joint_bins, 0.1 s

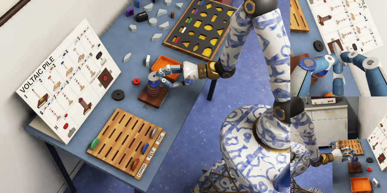R joints 17 41 7 139 -55 -74 58, 515 120 153, 70 68 -22, 68 -56 48, 1, tips 0 -7 146, 10 6 146, -6 2 146. Torso joints 570. Base. Camera -32 725 1171, 42 -40 -82, -69 -72 0

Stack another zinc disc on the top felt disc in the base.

130 136 128 120 122 122 127 7 128 128 128 128 128 128 128 128 128 128 128 128 128
